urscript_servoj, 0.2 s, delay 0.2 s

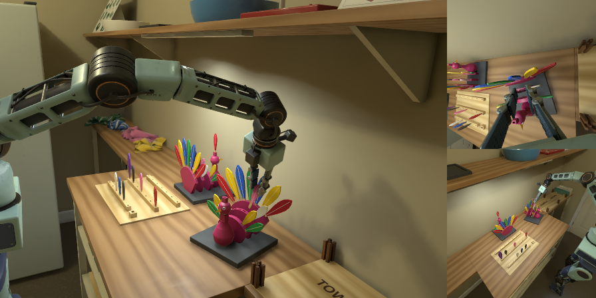R joints 41 62 44 58 -10 63 -29, 701 -125 1056, 24 43 -87, 28 -89 -36, 23. Torso joints 449. Base. Camera 138 -910 1436, 47 84 -27, 87 -48 3
servoj([0.7214, 1.0743, 0.7628, 1.0049, -0.1696, 1.1074, -0.4998])
rq_move(213)
set_torso([0.449])
set_base([0.000, 0.000, 0.0000])

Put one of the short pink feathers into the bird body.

servoj([0.7203, 1.0829, 0.7586, 0.9965, -0.1726, 1.1049, -0.5055])
rq_move(255)
set_base([0.000, 0.000, 0.0001])
